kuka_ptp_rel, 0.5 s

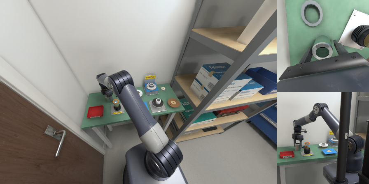R joints -23 62 51 0 68 -95, 620 238 40, 0 0 -100, -89 -46 0, 73. Torso joints 515. Base. Camera 19 132 692, 66 -19 -72, -28 -96 0

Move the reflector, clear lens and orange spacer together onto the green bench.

PTP_REL {A1 0.08, A2 -8.00, A3 2.87, A4 -0.07, A5 5.19, A6 -0.04}
GRIP(64.3)
